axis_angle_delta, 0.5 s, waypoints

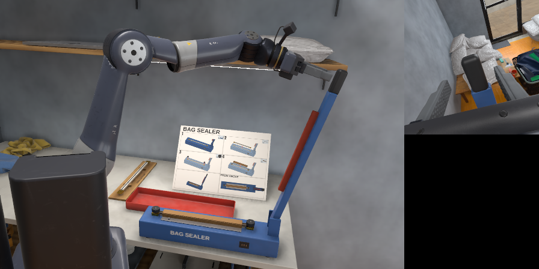R 50 -651 594, -44 -86 -28, -88 47 -5, 70. Base. Camera -655 -75 685, 90 -30 -32, -30 -95 5

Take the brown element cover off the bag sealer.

position: 3.6 7.1 -8.9; rotation: -0.05 -0.93 -0.36 31.0
base: 0.0 0.0 0.0
